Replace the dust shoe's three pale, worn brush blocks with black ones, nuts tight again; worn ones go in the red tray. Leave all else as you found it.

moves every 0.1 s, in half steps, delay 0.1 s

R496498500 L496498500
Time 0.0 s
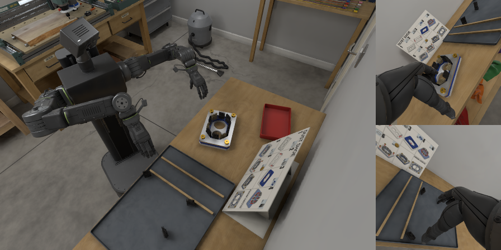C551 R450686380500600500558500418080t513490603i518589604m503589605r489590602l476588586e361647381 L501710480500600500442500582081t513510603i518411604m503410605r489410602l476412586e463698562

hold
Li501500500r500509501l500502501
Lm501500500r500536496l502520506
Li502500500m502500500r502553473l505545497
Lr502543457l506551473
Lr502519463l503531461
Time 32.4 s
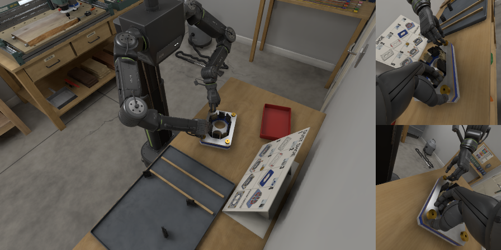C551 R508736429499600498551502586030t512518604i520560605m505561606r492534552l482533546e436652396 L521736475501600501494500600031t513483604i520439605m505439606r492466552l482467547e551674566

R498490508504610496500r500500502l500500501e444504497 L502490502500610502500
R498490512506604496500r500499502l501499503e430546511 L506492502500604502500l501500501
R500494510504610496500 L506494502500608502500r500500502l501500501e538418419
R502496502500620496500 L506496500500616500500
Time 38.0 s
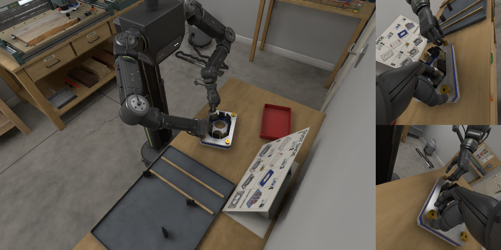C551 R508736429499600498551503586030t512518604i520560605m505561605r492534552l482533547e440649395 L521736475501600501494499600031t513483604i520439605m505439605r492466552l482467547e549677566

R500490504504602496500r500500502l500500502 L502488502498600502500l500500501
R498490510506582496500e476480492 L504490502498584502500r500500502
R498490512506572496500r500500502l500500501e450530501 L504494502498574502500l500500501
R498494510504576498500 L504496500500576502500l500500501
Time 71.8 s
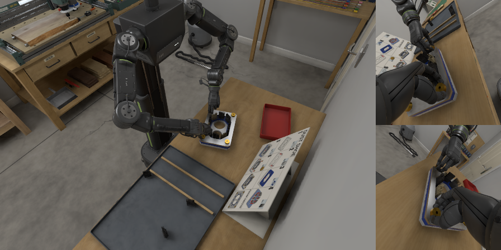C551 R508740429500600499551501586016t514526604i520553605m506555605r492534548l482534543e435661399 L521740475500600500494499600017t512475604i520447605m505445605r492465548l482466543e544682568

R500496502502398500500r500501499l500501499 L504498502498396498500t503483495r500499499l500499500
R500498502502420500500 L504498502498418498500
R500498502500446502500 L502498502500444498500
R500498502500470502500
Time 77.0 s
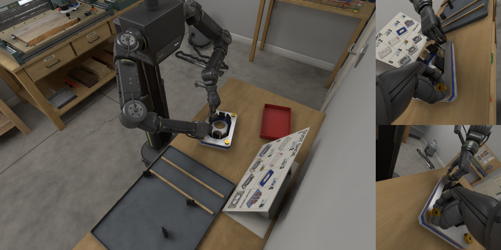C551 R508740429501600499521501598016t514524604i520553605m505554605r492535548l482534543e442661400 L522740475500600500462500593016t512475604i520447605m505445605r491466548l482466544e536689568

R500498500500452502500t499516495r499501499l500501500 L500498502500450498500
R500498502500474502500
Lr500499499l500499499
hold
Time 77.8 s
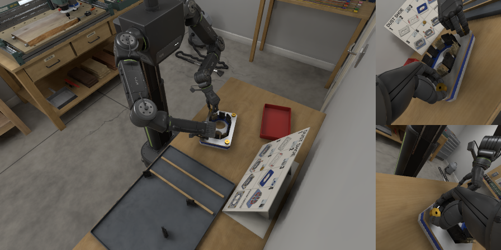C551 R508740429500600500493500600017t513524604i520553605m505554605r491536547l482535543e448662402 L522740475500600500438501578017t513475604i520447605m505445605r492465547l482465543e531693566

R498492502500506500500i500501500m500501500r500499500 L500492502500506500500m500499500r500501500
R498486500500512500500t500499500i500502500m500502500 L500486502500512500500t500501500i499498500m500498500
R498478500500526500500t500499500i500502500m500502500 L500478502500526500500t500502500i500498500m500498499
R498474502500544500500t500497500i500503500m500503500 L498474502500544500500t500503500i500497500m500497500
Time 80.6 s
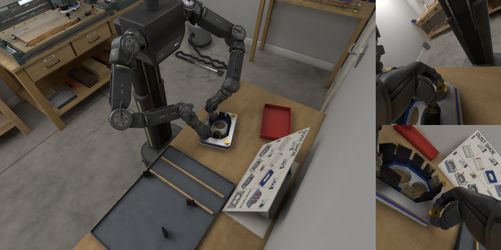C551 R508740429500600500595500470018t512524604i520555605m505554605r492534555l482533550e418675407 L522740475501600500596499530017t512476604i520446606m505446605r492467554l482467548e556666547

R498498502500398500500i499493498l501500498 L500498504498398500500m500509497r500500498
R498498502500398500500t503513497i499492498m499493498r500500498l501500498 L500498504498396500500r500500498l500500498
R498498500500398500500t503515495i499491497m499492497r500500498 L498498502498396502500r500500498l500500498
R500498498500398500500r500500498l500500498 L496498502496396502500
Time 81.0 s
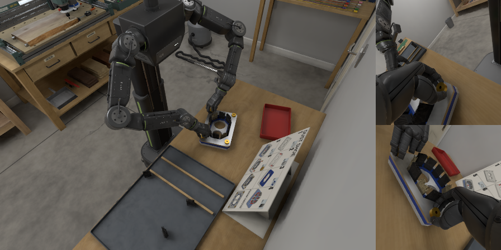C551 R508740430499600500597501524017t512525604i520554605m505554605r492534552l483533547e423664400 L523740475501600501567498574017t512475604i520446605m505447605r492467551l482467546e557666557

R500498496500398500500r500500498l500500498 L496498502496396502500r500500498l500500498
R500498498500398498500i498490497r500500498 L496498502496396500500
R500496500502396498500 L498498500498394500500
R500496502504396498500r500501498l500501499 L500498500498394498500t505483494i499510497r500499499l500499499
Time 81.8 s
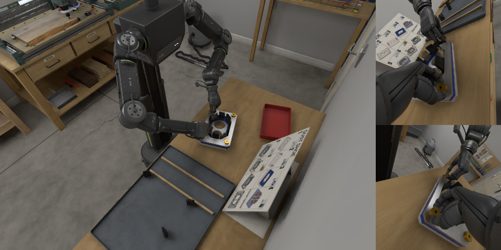C551 R508740429501600499523500597016t513525604i520555605m504553604r492535548l482534544e442661400 L522740475499600500465499594016t513476604i521446605m505447605r492466548l482466543e537688568

R498496502500446502500 L500496502498444498500
R498494502500470502500 L498494502500468498500
R498490502 L498490500
R498488502 L498490500t502482494i497511497m500507497r500499499
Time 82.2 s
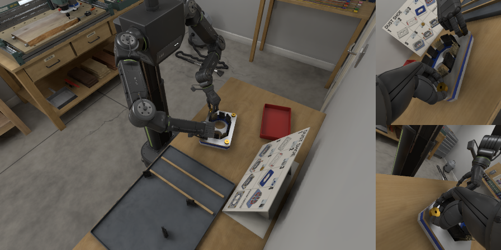C551 R508739429500600500494500600016t512525604i520555605m504553604r492535547l482535543e447661402 L522739475500600499439500579016t513476604i521446605m505448605r491465547l482465542e531693567

R498488502 L498490500
Rm501494498r499501500
L498494502
hold
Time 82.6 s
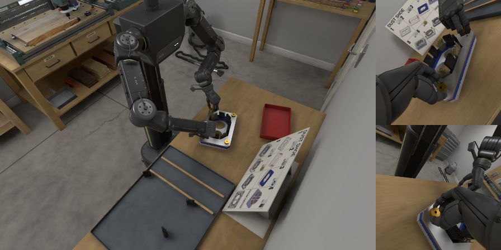C551 R508738429500600500493500600016t512525604i520554605m505553605r491536547l482535543e447661401 L522738475500600500438500578017t513476604i519446606m505448605r491464547l482465542e531693566

hold
hold
R498474502 L500478502
R502454508500502500500 L502460506
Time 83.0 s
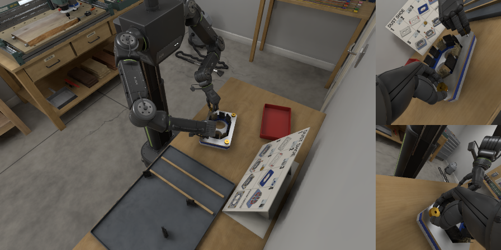C551 R508737429500600500493500600016t512525604i521554605m506553605r491536547l482535543e447661401 L522737475500600500438500578017t513476604i519446606m505448605r491464547l482465542e531693566

R515448536500520498500 L517456528500502500500
R529460571500540500500e498486494 L533470555500506500500
R544476613500564500500e508496500 L554492591500510500500
R557488641500580500500e524500508 L570508615500512500500e538416621
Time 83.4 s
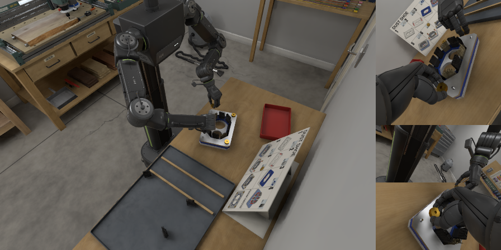C551 R511731437500600499509501600016t512525604i521554605m506553605r491536547l482535543e446658400 L526732481500600500439500580017t513476604i519446606m505448605r491464547l482465542e535688573

R563494659500590500500 L580518630500514500500e535396631
R565496667502594498500 L585522636500514500500e526384628
R565496671504594496500e567536543 L585524640500514500500e518378618
R565494675504594494500 L587524640500514500500t501482494r500499500
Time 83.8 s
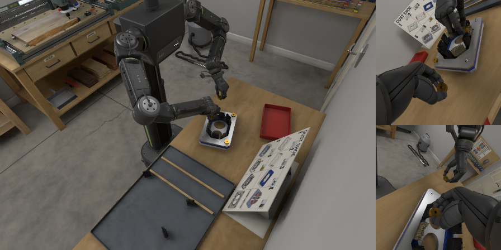C551 R521731461498600497555504584016t512525604i521554605m506553605r491536547l482535543e454659403 L539736502500600499446501584017t513476604i519446606m505448605r491464547l482465542e539672594

R565494675504594494500 L587524638500514500500
R569494673504596492500 L587524638500514500500
R571496669504600492500 L585524638500514500500
R571506663502598492500 L585524638500514500500
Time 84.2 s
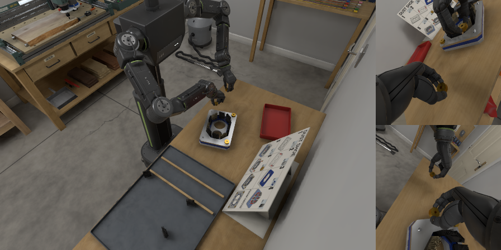C551 R531731487498600499587502549016t512525604i520554605m506553605r491536547l482535543e464676419 L553740523500600499452501588016t513476604i519446606m505448605r491464547l482465542e539655606

R561534643502578494500e553588669 L581522632500514500500
R548564615500550494500t503516495i498490497m499495498 L574522621500512498500
R532580581500526496500 L558526593500510498500
R517580552 L539530565
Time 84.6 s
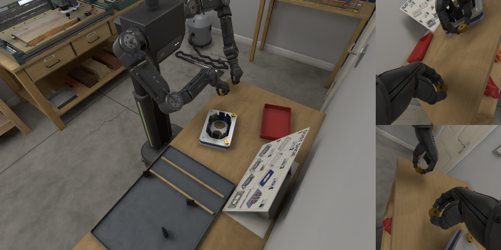C551 R540739507499600500598501517016t512525604i520554605m505553605r491536547l482535543e470688442 L565744542500600499459501591016t513476604i519446606m505448605r491464547l482465542e539645610

R506564526 L521530536
R500548512 L508526516
R498534504 L500520506502500500500
R498524502 L498516502
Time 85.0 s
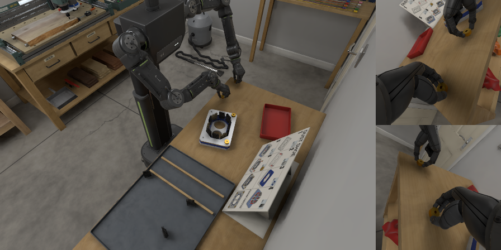C551 R542748510500600500599500515016t513525604i520555605m505553605r491536547l482535543e470691449 L568748546500600499460501592016t513476604i519446606m505448605r491464547l482465542e539647610

hold
hold
hold
hold
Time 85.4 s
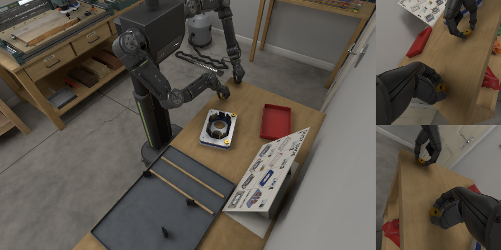C551 R542749510500600500599500515016t513525604i520555605m505553605r491536547l482535543e470691449 L568750547500600500460500592016t513476604i519446606m505448605r491464547l482465542e539647609

hold
Rt502512497i498492498m500496499 Lt501487496i499509497m500505498
Rt501504499i499497499m500499499 Lt500495499i500503499m500502499
Rt500499500i500501500m500501500 Lt500501500i500499500m500499500
Rt500499500m500501500 Lt500501500i500498500m500499500
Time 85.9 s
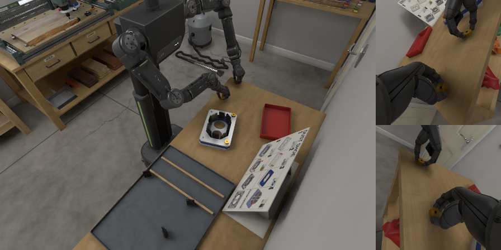C551 R542749510500600500599500515017t512524604i520555605m505553605r491536547l482535543e470691449 L568750547500600500460500592018t512477604i520446606m505447605r491464547l482465542e539647609

R498490500t500498500i500502500m500502500 L496490500t500501500i499498500m500498500
R496476500t500498500i500502500m500503500 L496476500t500502500i500498500m500498500
R496460500t500495500i500506500m500507500r500499501l500500501 L496460500t500505500i500494500m500493500r500501501l500501501
R496450496t500493500i500507500m500508500r500500503l500499503e512484482 L496452498500502500500t500502500i500498500m500496500
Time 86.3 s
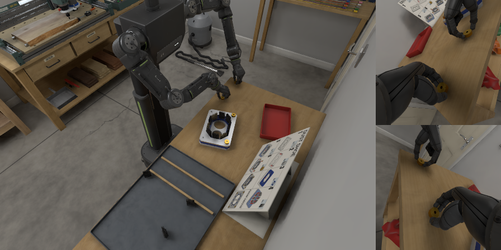C551 R542748510500600500599500515023t512522604i520558605m505556605r491536547l482535543e470691449 L568748547500600500460500592023t512479604i519443606m505445605r491464547l482465542e539645610

R496442488r500498505l500499502 L494460486500510500500t500504500i500496500m500494500r500502505l501502504
R498436476t500498500i500501500m500501500r500499503l501499504 L489472468500518500500r500501504
R497428458500502500500i500499500r500498503l500500503 L485484446500532500500l500500504
R497420442500506500500r500499503 L483488428500542500500r500500502l500500503
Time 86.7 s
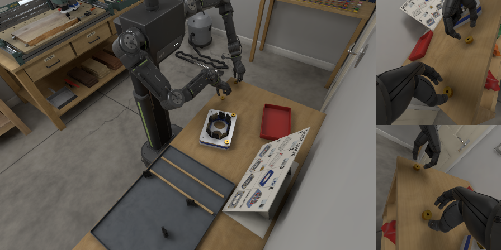C551 R541739508500600500599500515034t512516604i520563605m505562605r491534552l482534547e471688444 L567742544500600500465500594033t512483604i519438606m505438605r492466551l482467546e541642609

R494430412500520500500i500499500 L480486406500556500500l500500503e553504441
R494448380500542500500l500500501 L478484382500570498500r500500502
R491470354500560500500r500500501e457494439 L469480363500582500500r500500502
R491486338500570500500e451496443 L465476349498590500500
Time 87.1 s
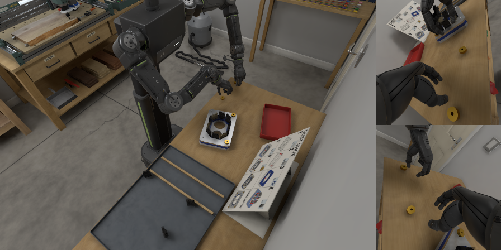C551 R541729495501600500600499503033t512516604i520562605m505562605r491533554l481534549e467686434 L565741530501600501493499600034t512484604i519438606m505438605r492466553l482467549e550643599

R491494332500574500500e451496447 L465476343498594500500r500500502
R491498330500574500500e457488449 L465476343498594500500
R491500330498576500500e485450428 L465478343498594500500
R491500328498576500500e508412414 L467478345500592500500
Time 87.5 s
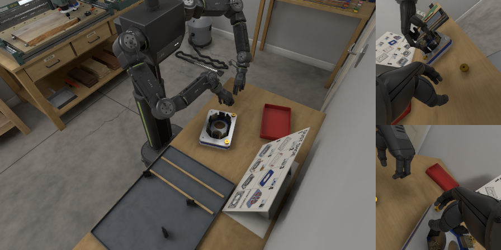C551 R540728469500600501594500466033t512516604i520562605m505562605r491533555l481534549e460684425 L561738506501600500541499591034t512484604i519438606m505438605r492466555l482467550e558650580

R491498328498576500500e520392412 L467478347500592500500
R493496326500576500500e519394424 L469478349500590500500
R491500332500570500500e513404440 L469478361500582500500
R491508342500562500500e511416454 L472480379500572500500
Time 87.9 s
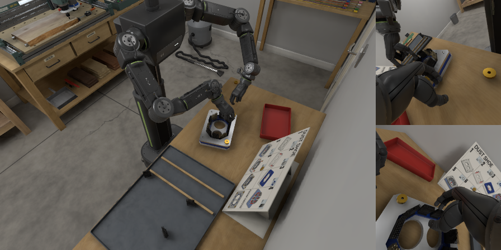C551 R540728443501600500573500432033t512516604i520562605m505562605r491533555l481534549e462668412 L556735483500600500579500561034t512484604i519438606m505438605r492466556l482467550e562655554

R491518368498544500500e507438468 L476484404500556500500
R494524398e504464482 L483488430498542498500
R495522434498512500500 L487492456498526498500
R495516464
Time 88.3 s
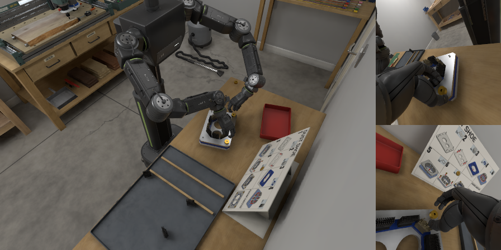C551 R539732423500600500556500417033t512516604i520562605m505562605r491533555l481534549e463660408 L553733468500600500594500534034t512484604i519438606m505438605r492466556l482467550e559657536

L496498492
hold
R498500502500500500500
L498498502500500500500
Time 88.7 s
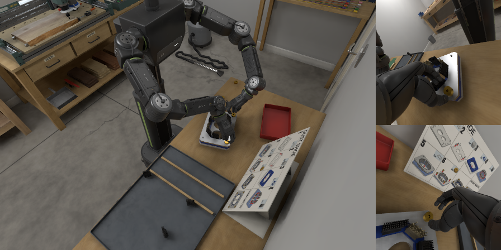C551 R539733420500600500554500416033t512516604i520562605m505562605r491533555l481534549e462660408 L553733466500600499595500530034t512484604i519438606m505438605r492466556l482467550e558657534

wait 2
Le494520500
Le488534508
L498500502
hold
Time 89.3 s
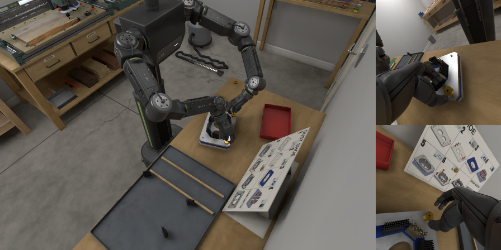C551 R539733420500600500554500416033t512516604i520562605m505562605r491533555l481534549e462660408 L553733466500600499595500530034t512484604i519438606m505438605r492466556l482467550e557660536

hold
hold
hold
hold
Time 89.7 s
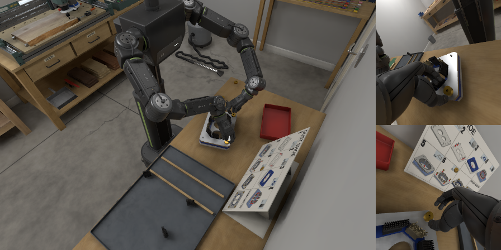C551 R539733420500600500554500416033t512516604i520562605m505562605r491533555l481534549e462660408 L553733466500600499595500530034t512484604i519438606m505438605r492466556l482467550e557661536

R500498502e494518506
Re482540512
Re472560519
Re466572527
Re465576533
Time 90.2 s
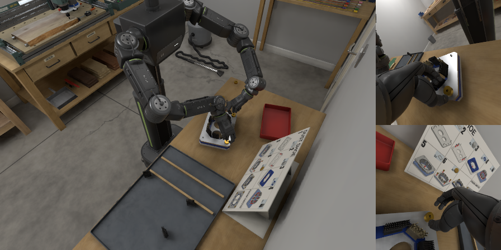C551 R539733421500600500555500416033t512516604i520562605m505562605r491533555l481534549e459668410 L553733466500600499595500530034t512484604i519438606m505438605r492466556l482467550e557661536

Re467576539
Re475562534
hold
hold
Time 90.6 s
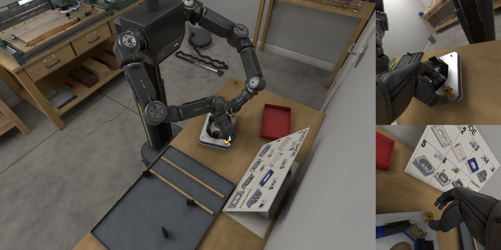C551 R539733420500600500555500416033t512516604i520562605m505562605r491533555l481534549e454677415 L553733466500600499595500530034t512484604i519438606m505438605r492466556l482467550e557661536

hold
hold
hold
R496514498m500501500 L496514502
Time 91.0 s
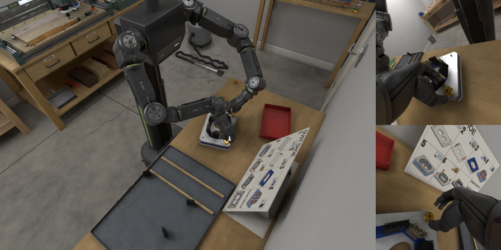C551 R539733420500600500554500416033t512516604i520562605m505562605r491533555l481534549e454678415 L553733466500600499595500530034t512484604i519438606m505438605r492466556l482467550e557661536

R494530498 L494530504502500500500
R494540498 L494540504
R496538498 L496538504
R496530500 L498538504
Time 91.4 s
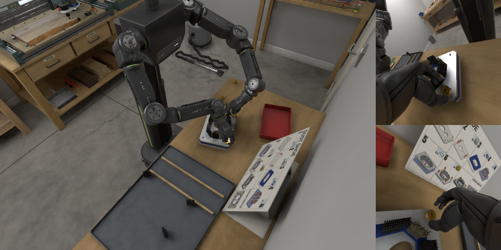C551 R538738420500600500554500416033t512516604i520562605m505563605r491533555l481534549e453680416 L552736466499600499595501530033t512484604i519438606m505439604r492466556l482467550e556663535

R500522500t500502500i500497500m500498500l501499501 L500540504t500497500i500504499m500500501
Rt500504500i500495500m500496500 Lt500495500i500506500m500501502
R502508498500500502500t500504500i500495500
Rt500504500i500495500m500496500 Lt500496500i500505500
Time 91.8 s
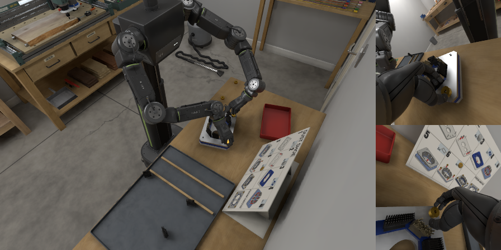C551 R538740420500600500554500416026t512520604i520558605m505559605r491533555l482533550e454681418 L552736466497600497595504530026t512480604i520443606m505440602r492466556l482467550e555664534

R502500498500498500500t500503500i500495500m500496500 L500536504506498492500t500496500i500506500
R502500498500486500500t500503501i500499500m500496501 L500536504508486492500t500496500i500506500
R502502498500500500500t500503500m500496500 L502502498500500500500t500502500i500499500m500501503
Rt500504500i500501499m500495500 Li500493499
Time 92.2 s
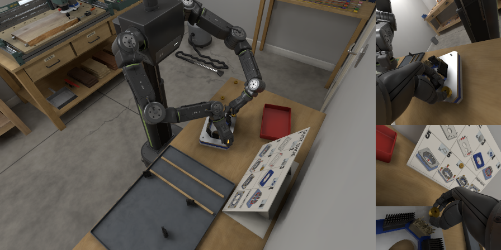C551 R538741420500600500557500418020t512523605i520557606m505555605r491533555l482533550e453681417 L552736466496600497594505533020t512476604i520448606m506441603r492466556l482467550e555664535

Rm500497500 Li500493500m499502504
Rt501505499i499496500m500499500l500500499
Rt502507498i499496500r500501498l500500498
Rt502509498i499496500m500499499r500500498 Lm500500499
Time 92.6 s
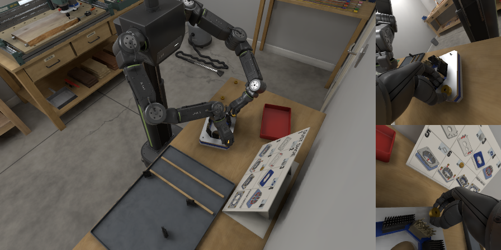C551 R538741420500600500555500416018t511523605i520554605m505553605r491534555l482533549e453681417 L552737465495600497595505530025t512480604i520441606m505443607r492466556l482467550e555665534

Rt503515496i500494499m500496498r500500497l501500498
Rt503520493i499491497m500493496l501501498 L498490504502494496500t500501500i500499500m500498499
Rt503517494i499492497m500494497r500500498 L498484506506484492500m500497499
Rt503518494i499492497m500494497r500500498l500500498 L496480506508474492500
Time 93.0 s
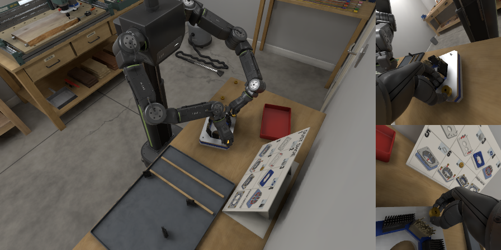C551 R538741420500600500555500416016t511524604i520554605m505552604r492534552l482534547e453681417 L552736465498600498594503533027t512480604i520441606m505441605r492466556l482467550e556664536

Rt504518494m500494498r500500498l500500498 L496484506506464492500m500499500
Rr500500498 L496490504504452496500
Rr500501498l500501498 L498496504502442498500e513488548
L498500504500444498500
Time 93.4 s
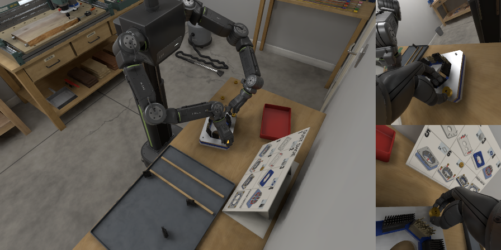C551 R538741420500600500555500416016t512524604i520554605m505553605r492534549l482534544e453681417 L552734466501600501585498553028t512480604i520440606m505440605r492466556l482467550e558662542

L498502502498454500500
L498508502498468500500
Rr500501499l500501499 L498516502
L498522500
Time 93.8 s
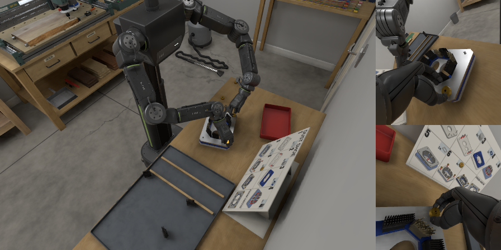C551 R538741420500600500555500416016t512524604i520554605m505553605r492535548l482535543e453681418 L552735466501600501572498570028t512480604i520440606m505440605r492466556l482467550e559661547

L498526502
L500526500
Rt504518494r500501499 L500526500t500499500i500503500m500502500
L498520500t500495500i500506500m500505500
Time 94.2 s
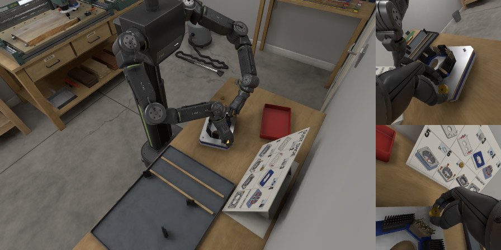C551 R538741420500600500555500416016t512524604i520554605m505553605r492535547l482535543e453681418 L552739466501600501571499571027t512480604i520441606m505441605r492466556l482467550e558664546

Li500506500m500505500
L496506500t500496500i500506500m500505500
Lt500501500i500506500m500499500
Lt501500500i500503500m500501500
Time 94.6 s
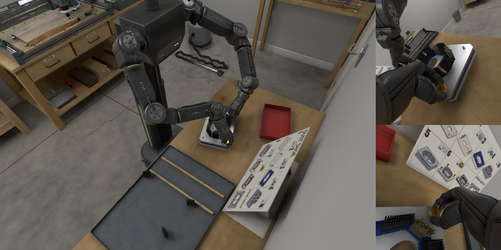C551 R538741420500600500555500416016t512524604i520554605m505553605r492536547l482536543e453681418 L552740466501600500571499571019t512478605i520448606m505445605r492466556l482467550e557664546

Lt501493499i500503499m500503499r500500499
Lt502485496i499506497m500506498r500500497l500500498
Rt505518494i498491497 Lt502481494i499508497m500508497l501500498
hold
Lt501482494i498509497m500509496r500500498l501500498
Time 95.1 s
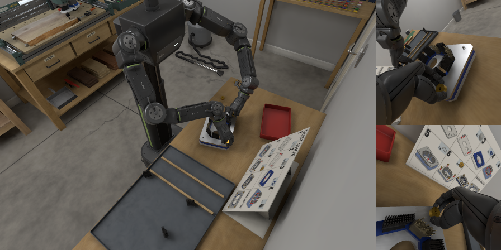C551 R538741420500600500555500416016t512524604i520554605m505553605r492536547l482536543e453681418 L552740466501600500571499571016t513476604i520449605m505446605r492466553l482467548e557665546

Lr500500498
Lr500500498l500500498
hold
Li499508497m500509497r500500498l500500498
hold
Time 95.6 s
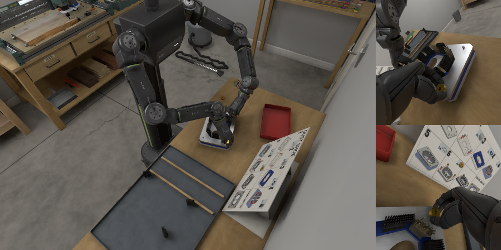C551 R538741420500600500555500416016t512524604i520554605m505552605r492536547l482536543e453681418 L552741466501600500571499571016t512476604i520449605m505446605r492466550l482467545e557665546

R500498502500490500500 L500500500500490500500
R498496502500476500500 L500500498500476500500r500499498l500499499
R498496502500460500500 L502500498500458498500
R498496502500446498500 L502500500500444498500e510482524
R500496502502440498500t503513496i499492498m500497499 L502500500500436498500
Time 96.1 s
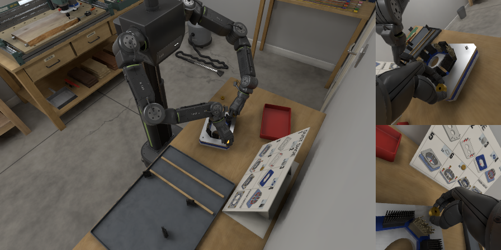C551 R538741420500600500565500424016t514525604i520555605m505552605r492536547l482536543e451680415 L552741466501600501561498579016t513476604i520449605m506446605r492465548l482466544e558664549

R500498502502436498500t501512497 L502500500500432498500
R500498502500436500500 L500500502498430500500
R500498502500434500500e485466466 L500500502498430500500
R500498502500434500500 L498500502496430500500
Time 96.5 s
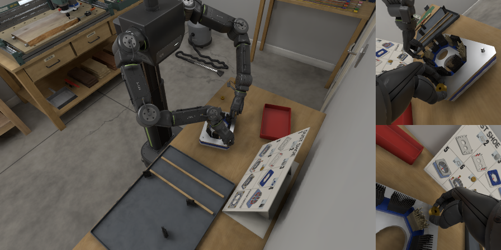C551 R538741420500600500586500450016t515525604i520556606m505553605r492536547l482536543e447675410 L552741466502600502529497596016t513476604i521449605m506446605r492465548l482466543e560660552

R500498502500434500500 L498500502496430500500
R498498502500436500500 L498500502496428500500
R498498504500436500500 L500500502496428498500
R498498504502436500500t500512497 L500500502498426498500
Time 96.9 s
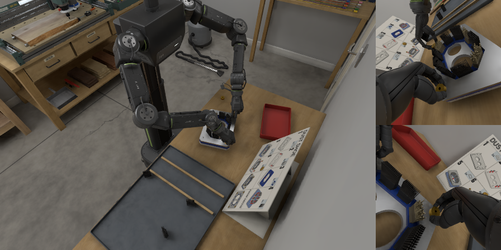C551 R538741420500600500598500483016t514525604i520556605m505553605r492536547l482536543e447670406 L552741466501600502493498600016t512476604i520450605m506446605r492465548l482466543e557667557

R498498504502434500500t500512496 L502500502498426498500
R498498502502434500500t502514496i499490497m500494498 L502500504498426498500
R498498502500436500500t503515495i499489497m500493497 L502500504498426498500
R498498500500436500500t503516495m500492497 L500500504498428498500t503482494m499510496r499499499l500499499e468544483
